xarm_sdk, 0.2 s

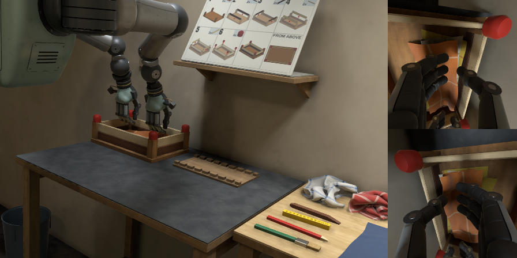R 702 -56 99, 34 -7 -94, -93 15 -34, 14, tips 0 -17 145, 23 15 147, 0 15 147, -23 15 147. L 729 112 101, 34 -5 -94, 93 -15 34, 14, tips 0 17 145, 23 -15 146, 0 -15 147, -23 -15 147. Base. Camera -617 -862 480, 87 44 -24, 47 -88 9
right.set_servo_cartesian([701.7, -56.0, 99.0, -160.0, -0.6, -99.6])
right.set_gripper_position(95)
right.move_thumb(0.0, -16.8, 145.1)
right.move_index(23.0, 14.9, 146.5)
right.move_middle(0.0, 15.0, 146.7)
right.move_ring(-23.0, 14.8, 146.8)
left.set_servo_cartesian([728.8, 111.8, 100.8, 160.1, -0.2, 80.9])
left.set_gripper_position(93)
left.move_thumb(0.0, 16.9, 145.0)
left.move_index(23.0, -15.2, 146.4)
left.move_middle(0.0, -14.6, 146.6)
left.move_ring(-23.0, -14.9, 146.5)
base.move(0.0, 0.0, 0.0)

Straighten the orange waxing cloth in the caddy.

right.set_servo_cartesian([699.5, -53.2, 85.8, -162.2, -0.8, -99.5])
right.set_gripper_position(99)
right.move_thumb(0.0, -17.8, 145.4)
right.move_index(23.0, 14.3, 146.9)
right.move_middle(0.0, 15.0, 146.6)
right.move_ring(-23.0, 14.2, 147.1)
left.set_servo_cartesian([724.9, 108.8, 87.5, 162.0, -0.4, 80.9])
left.set_gripper_position(94)
left.move_thumb(0.0, 16.2, 145.3)
left.move_index(23.0, -15.3, 146.3)
left.move_middle(0.0, -14.5, 146.7)
left.move_ring(-23.0, -15.2, 146.7)
base.move(0.0, 0.1, 0.0)
